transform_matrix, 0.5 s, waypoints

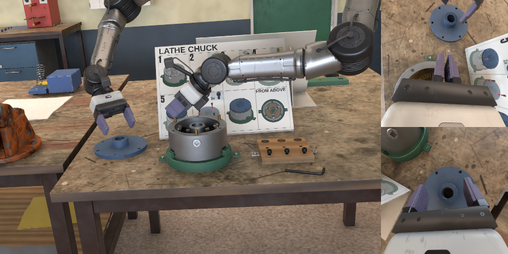R 455 -380 76, 31 67 -67, 91 -42 0, 76. L 427 -198 134, 18 -73 -66, -97 -25 0, 7. Base. Camera 1381 438 499, -80 -49 -34, -50 86 -7
right matrix: 0.281 0.908 0.311 0.455 0.608 -0.419 0.675 -0.380 0.743 -0.001 -0.670 0.076; gripper: 0.076
left matrix: 0.164 -0.969 0.182 0.427 -0.641 -0.246 -0.727 -0.198 0.750 0.003 -0.661 0.134; gripper: 0.007
base: 0.000 0.000 0.000

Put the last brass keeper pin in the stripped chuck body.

right matrix: 0.281 0.909 0.309 0.455 0.609 -0.417 0.674 -0.380 0.742 -0.001 -0.671 0.076
left matrix: 0.170 -0.968 0.187 0.427 -0.640 -0.253 -0.726 -0.198 0.750 0.003 -0.662 0.122; gripper: 0.000
